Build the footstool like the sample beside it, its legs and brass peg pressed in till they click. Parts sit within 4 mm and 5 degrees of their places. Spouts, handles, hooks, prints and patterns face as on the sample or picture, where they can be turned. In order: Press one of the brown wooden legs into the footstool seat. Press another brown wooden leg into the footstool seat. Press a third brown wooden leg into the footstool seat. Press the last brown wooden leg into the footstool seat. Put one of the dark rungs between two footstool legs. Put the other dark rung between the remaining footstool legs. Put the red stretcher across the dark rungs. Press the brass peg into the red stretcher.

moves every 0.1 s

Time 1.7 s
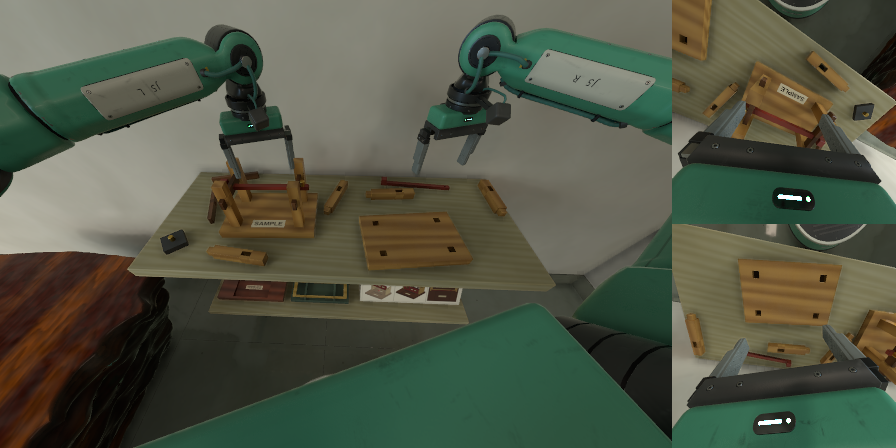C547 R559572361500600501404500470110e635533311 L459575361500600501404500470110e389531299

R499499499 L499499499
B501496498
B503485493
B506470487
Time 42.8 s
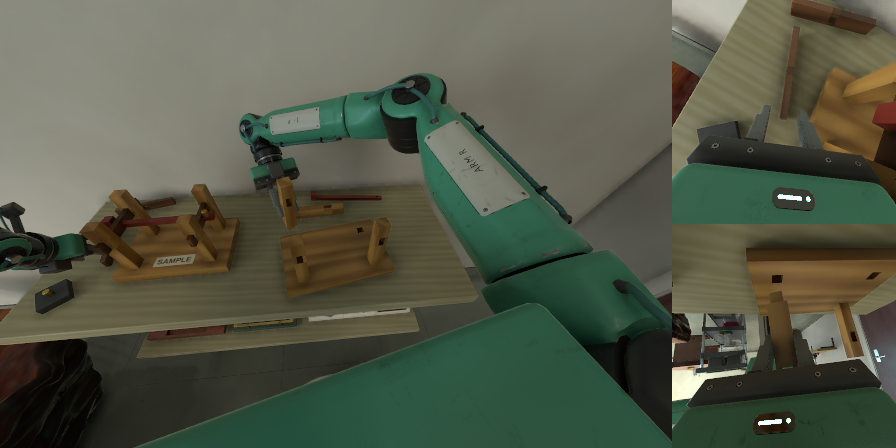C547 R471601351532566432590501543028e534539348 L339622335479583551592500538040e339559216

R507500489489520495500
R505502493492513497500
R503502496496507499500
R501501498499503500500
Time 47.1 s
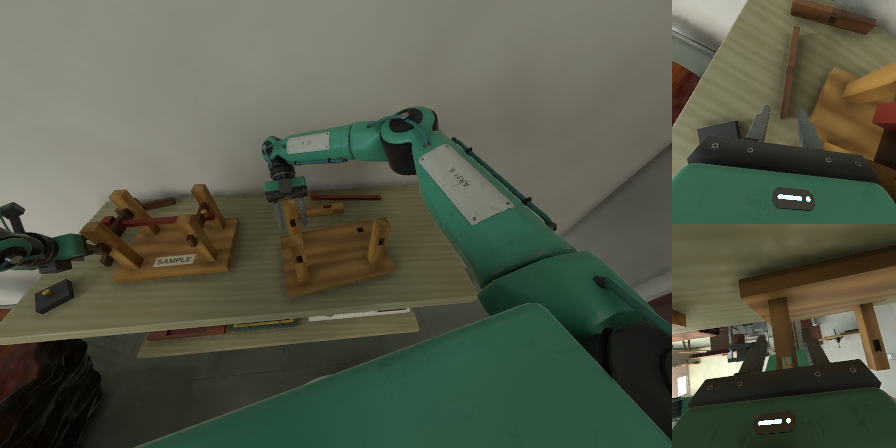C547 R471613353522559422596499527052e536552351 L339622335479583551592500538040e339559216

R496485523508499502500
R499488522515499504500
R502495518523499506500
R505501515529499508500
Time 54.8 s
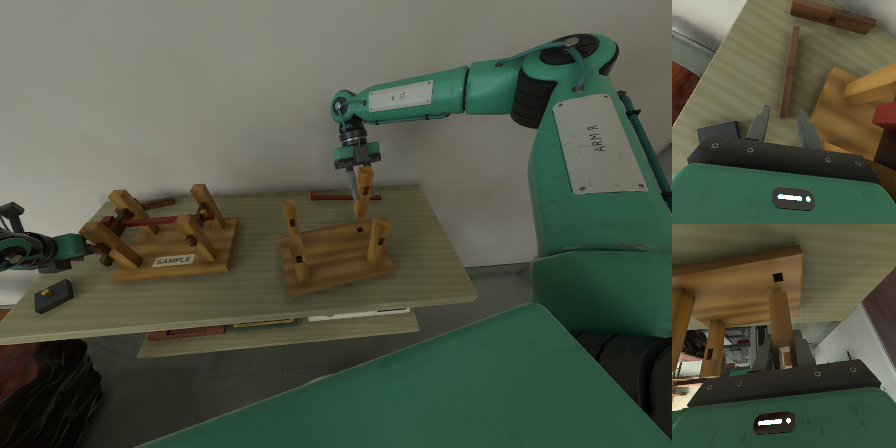C547 R517596362518580442595500530028e583527345 L339621335479583551593500538040e339558216

R503501496
hold
hold
hold
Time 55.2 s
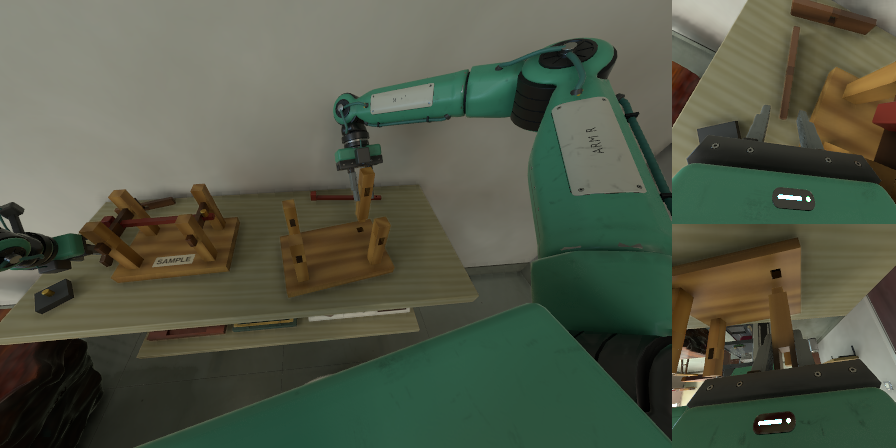C547 R518597361517577439596500526028e584528346 L339621335479583551592500538040e339558216

R501505500
R501510499
R501516499
R501518500
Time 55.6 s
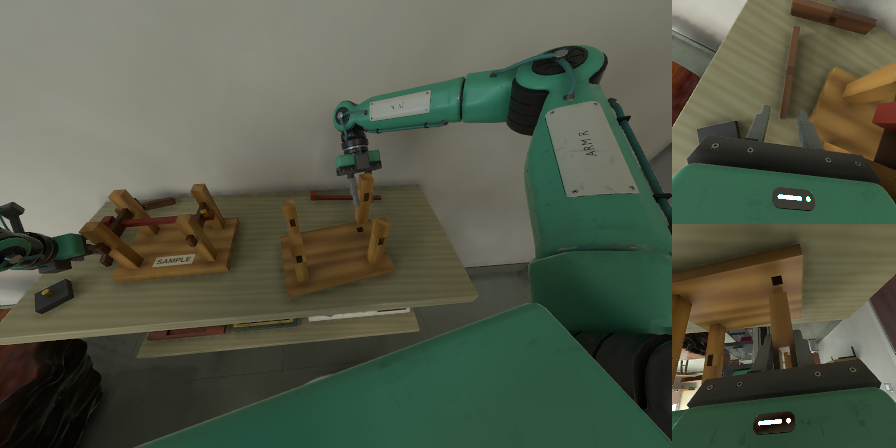C547 R518602361517577439596500527028e583530346 L339621335479583551592500538040e339558216

R501516500
R501512499
R502510499
R502510499
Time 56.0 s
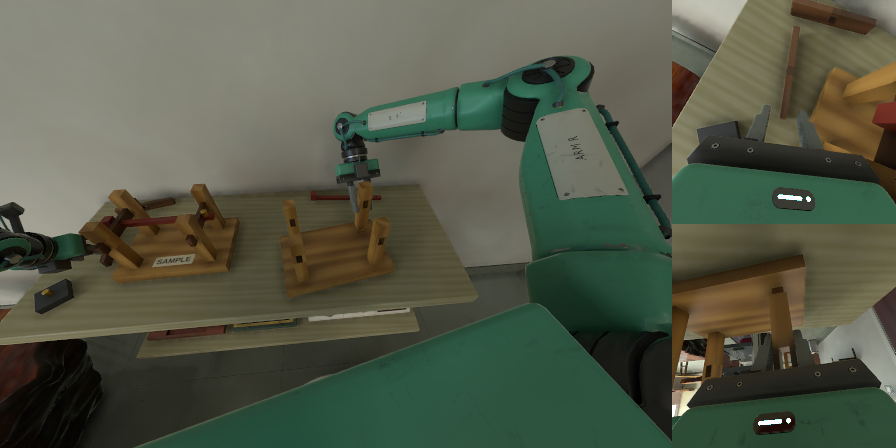C547 R518608361517577439596500526028e583533347 L339621335479583551592500538040e339558216

R501511499
R501513499
R502514499e495507503
R503513499e496505502
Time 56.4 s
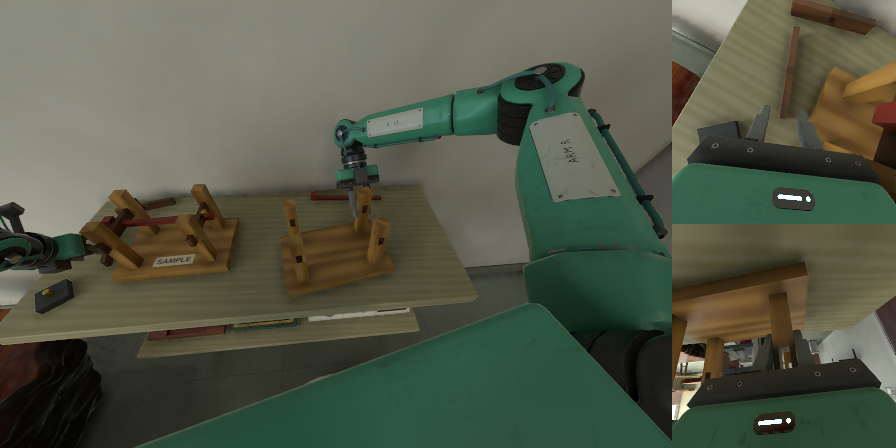C547 R518612362517577439596500526028e582535348 L339621335479583552592500538040e339558216

R503516498
R504518498
R504519498
hold
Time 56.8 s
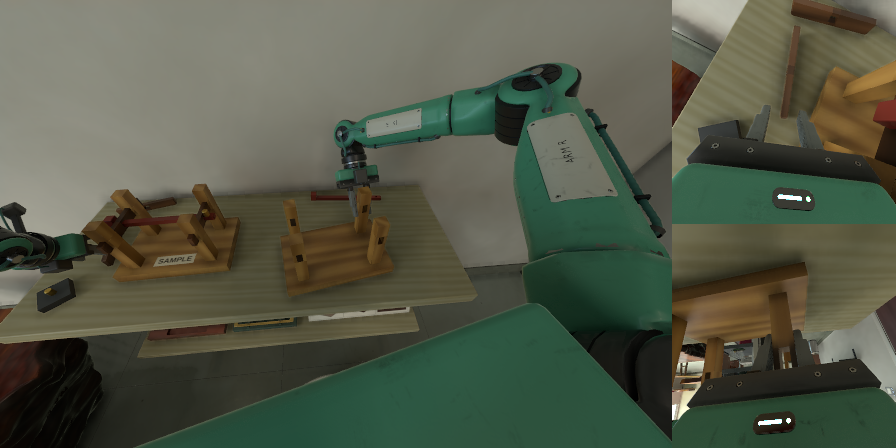C547 R518612363517577438596500526028e581535350 L339622336479583552593500538040e339559218

hold
R503512499
R502505499
R501501499
R501498499
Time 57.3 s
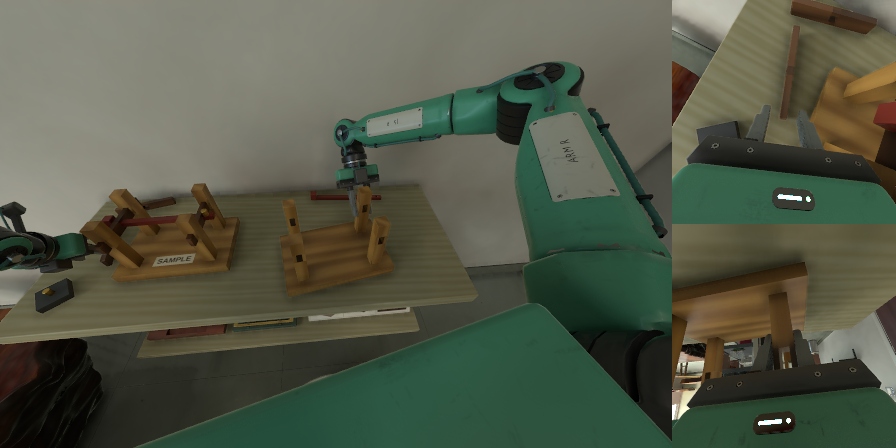C547 R518611362517577438596500526028e582535348 L339621336479583551593500538040e339558217

hold
hold
R501498500500500500524
hold
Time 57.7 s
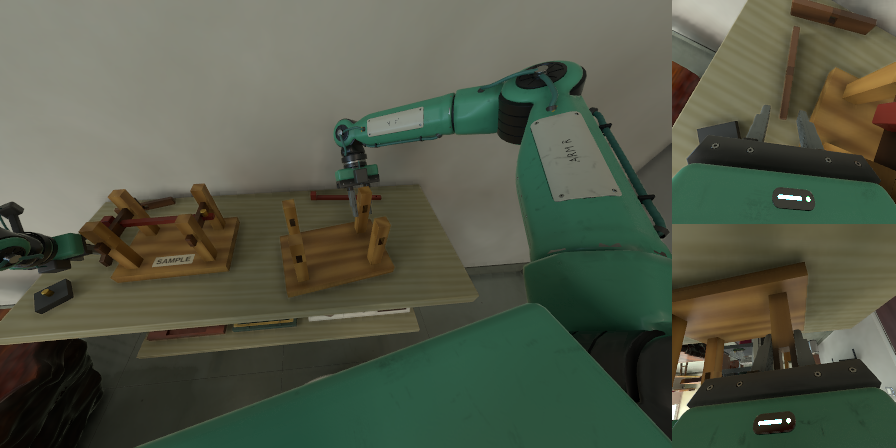C547 R518611361517577438596500526029e582535348 L339621335479583551592500538040e339558216

R501498499
hold
R501498501 L501501499
R500494504 L501505499
